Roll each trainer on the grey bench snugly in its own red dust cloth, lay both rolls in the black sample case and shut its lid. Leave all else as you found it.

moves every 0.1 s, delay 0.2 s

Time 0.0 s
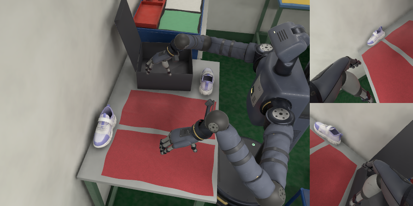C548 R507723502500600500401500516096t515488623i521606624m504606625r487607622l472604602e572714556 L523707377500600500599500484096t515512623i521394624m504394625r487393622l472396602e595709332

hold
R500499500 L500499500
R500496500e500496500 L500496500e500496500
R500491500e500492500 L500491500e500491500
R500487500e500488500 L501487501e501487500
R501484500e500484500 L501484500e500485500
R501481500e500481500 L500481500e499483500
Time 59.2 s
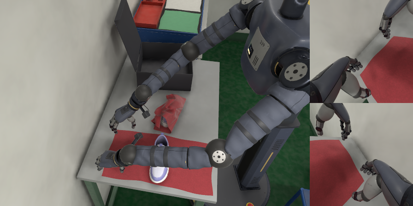C548 R464752432500600500405500468070t515504624i521589625m504589625r488590621l473589609e543685496 L456752381499600500590501457070t515496625i521411626m504411625r488411622l473411609e553683356

R497519496 L500520497
R499518498500499501500 L500518499500499500500
R500514500 L500513500
R501507501 L500507500
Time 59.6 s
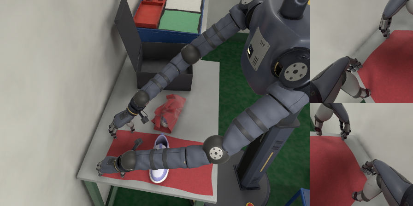C548 R463760430500600500406499466070t515504624i521589625m504589625r488590621l473589609e543685489 L456761380499600501591501459070t515496625i521411626m504411625r488411622l473411609e551683361

hold
R500503501
hold
Rt500505500i500495500m500496500r500496500l500497500 Lt500496500i500503500m500504500r500504500l500502500
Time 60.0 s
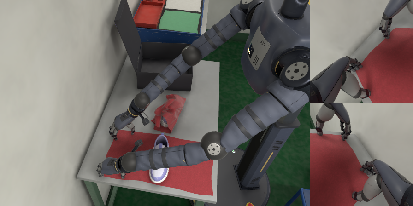C548 R463761430499600500406499466070t515504624i521589625m504589625r488590621l473589609e543685488 L456762380499600501591501459071t515496625i521411626m504411625r488411622l473411609e550683363

Rm500495500r500495500 Li500504500m500505500l500503500
R501503500i500495500m500495500r500495500 L502502500i500504500m500505500r500505500l499501499
R501502499t500505500i500495500m500495500r500495500l499502499 L503502500t500495500i500504500m500505500r500505500l499498499
R501502499t500505500i500495500m500495500r500495500 Li500504500m500505500r500505500l499497498
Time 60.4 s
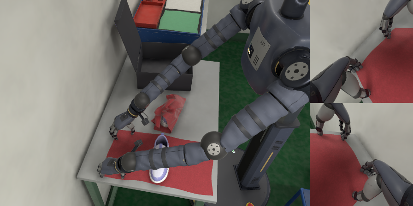C548 R463762430499600500406499466063t515506624i521584625m504585625r488585621l474583611e543685488 L456762380499600500591501459065t514495624i521415626m504415625r488415622l473417611e550683363

R502502499t501505500i500495500m500495500r500495500l499503498 L502502500t501495500i500504500m500505500r500505500l499497498
R502502499t501506500i500495500m500495500r500495500l499508498 L503502500t501495500i500505500m500505500r500505500l499492498
R502502499i500495500m500495500r500495500 L503502500t501495500i500505500m500505500r500505500
R502502498t501506500i500495500m500495500r500495500 L503502500t501495500i500505500m500505500r500505500
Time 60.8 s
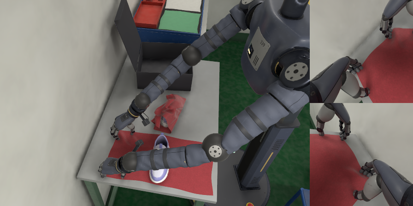C548 R464761430499600500406499466053t514510624i521578625m504580625r488579621l473584611e544685488 L457762380499600500591501459055t514491624i521420626m504421625r488421622l473416611e552684361

Ri500495500m500495500r500495500 L503502500t501495500i500506500m500505500r500505500
R501502499t501505500i500495500m500496500r500495500 Lt501495500i500506500m500505500r500505500
R501502499t501505500i500495500m500496500r500495500 L502502500t501495500i500506500m500505500r500505500
R502502499i500495500m500496500r500495500 L503502500t501495500i500506500m500505500r500505500
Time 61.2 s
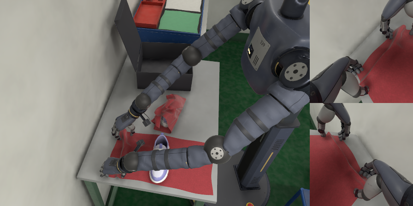C548 R464761429499600500406499466042t514515624i521572625m504573625r488573621l473591609e544686488 L458762380499600500591501459044t514486624i521427626m504427625r488428622l472410609e553685360

R502502499t500504500i500495500m500496500r500495500 L503502500t501495500i500506500m500505500r500506500
R502502499t500504500i500495500m500496500r500495500 L503502500t500496500i500506500m500505500r500506500
R502502499t501504500i500495500m500496500r500495500 L503502500500500501500t500496500i500506500m500505500r500506500
R502502499500500501500t501504500i500495500m500496500r500495500 L503502500t500496500i500507499m500505500r500506500
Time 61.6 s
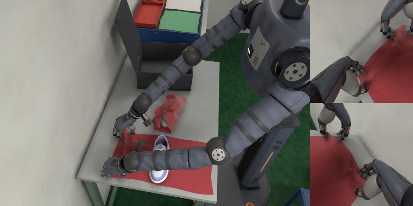C548 R465761428499600500406499466033t514519624i521566625m504569625r488566621l473591609e544686488 L459761380499600501591501459032t515481624i521433626m504434625r488435622l472410609e554686359

R502502499t501504500i500494500m500496500r500495500 L503502500t501496500i500507499m500505500r500506500
R501502499i500494500m500496500r500495500 L503502500501500500500t501496500i500506500m500505500r500506500
R501502499499501500500t501504501i500494500m500496501r500495500 Lt501496500i500504500m500505500r500506500
R502502499499501501500i500494499m500496500r500495500 L502502500t501496500i500505500m500505500r500506500
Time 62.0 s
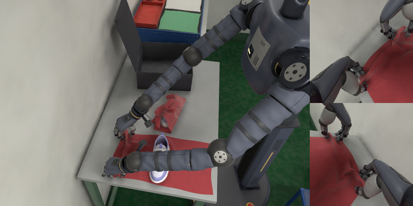C548 R466761428498600500406498466023t514523624i521559626m504563625r488560622l472591609e545686488 L460761380498600501591502459021t514477624i521442625m504440625r488442622l472410609e555686358

R502502499t501504500i500494500m500495500r500495500 L503502501500500501500t501495500i500505500m500505500r500506500
R502503499500500501500t501506500i500495500m500494500r500495500 L503502501t501495500i500505500m500505500r500506499
R502503499t501506500i500495500r500495500 L502502501501500501500t501495500i500505500m500505500r500505499
R501503499500500501500t501505500i500494499m500495500r500495500 L502502500501500501500t501495500i500505499m500505500
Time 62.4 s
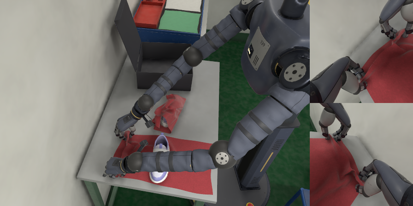C548 R466761427497600499406497466013t514527624i521552626m504558626r488554622l472590609e545687489 L461761381497600501591503459011t514472624i521447626m504446625r488450622l472410609e557687357

Rt501505500m500494500r500495500e499499502 Lt501495500i500505499m500505500
R500503500t501506500m500494500 Lt500495500m500504500
Rm500494500 Lt500495500
Rt501506500 Lt500495500
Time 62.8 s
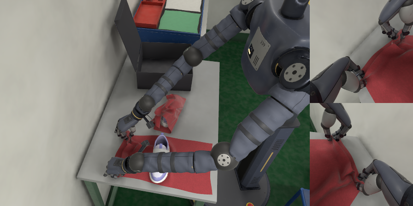C548 R467761426496600499406496466001t514532625i521547624m504551626r488548622l472591609e545687489 L461761381496600502591505459000t515468624i521453625m504452626r488453621l472410609e558688356

Rt501507499 Lt500494500
Rt501505499i500501500m500498499 Lt500493500
Rt502517494i499494497m500494496l500499500 Lt500492499
Rt504529488i498486494m501491495 Lt501490499
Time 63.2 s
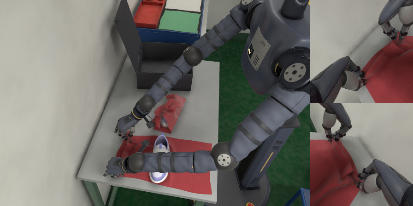C548 R467761426496600499406496466000t514534625i521549625m504549627r488547622l472591609e545687489 L461761381496600502591505459000t514466626i521453625m504453626r488453621l472410609e558688356

Rt505537481i498481491m501488493l500498501 Lt501486496i499505498m500503498
Rt505536482l500497501 Lt503473489i498512494m501507496l500501500
Lt505462480i497519490m501510494
Rl500499500 Lt505461480i497520490l500502501
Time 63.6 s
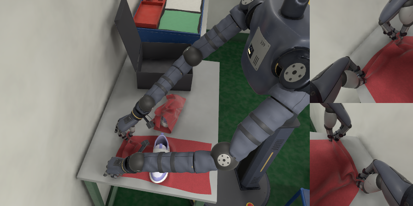C548 R467761426496600499406496466000t514537624i521548625m505549626r488547622l472588610e545687489 L461761381496600502591505459000t514464626i521452625m504453625r488453621l472410609e558688356

Ll500503501
Li497520490
Rl500499500 Ll501501500
hold
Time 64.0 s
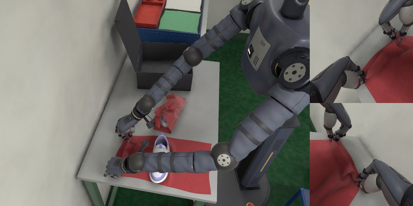C548 R467761426496600499406495466000t514537624i521549625m505549626r488547622l472587610e545687489 L461761381496600502591505459000t515463625i521452625m505453625r488453621l472414610e558688356

R502500500500500499500 L501500500500500499500
R505495500500500498500 L502496499
R508488499500500498500 L504488499499500498500
R511481498501500498500 L506480499499500498500l500501500
R512476498 L508474499
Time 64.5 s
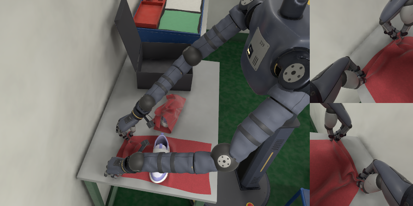C548 R469759426498600499406497466000t514537624i521549625m505549626r488547622l472586610e545688492 L462759380498600501591503459000t514463625i521452625m505453625r488453621l473413610e559688354

R513474498500500499500 L511472499500500499500e509494479
R511476499 L510475498
R509480499 L509480498
R505488499 L506488499
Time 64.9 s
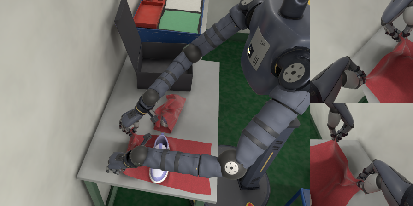C548 R474749425499600500406499466000t514537624i521549625m505549626r488547622l472586610e546688498 L466748380499600501591502459000t514463625i521452625m505453625r488453621l473414610e563686346

L502495500
hold
R500500500
hold
